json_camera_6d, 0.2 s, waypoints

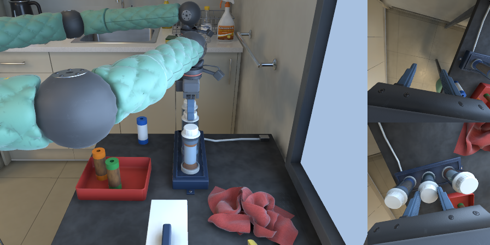R 21 -32 986, 0 88 48, -1 48 -88, 41. L 20 -230 1277, -1 88 48, 0 48 -88, 60. Camera 1416, 0 -88 -48
{"right": {"position": [0.021, -0.032, 0.986], "rotation": [1.000, 0.007, -0.006, -0.009, 0.479, -0.878], "gripper": 0.041}, "left": {"position": [0.020, -0.230, 1.277], "rotation": [1.000, 0.006, 0.001, -0.002, 0.482, -0.876], "gripper": 0.060}}

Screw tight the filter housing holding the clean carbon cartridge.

{"right": {"position": [0.021, -0.032, 0.986], "rotation": [1.000, 0.008, -0.006, -0.009, 0.478, -0.878], "gripper": 0.031}, "left": {"position": [0.020, -0.230, 1.278], "rotation": [1.000, 0.007, 0.001, -0.002, 0.482, -0.876], "gripper": 0.060}}
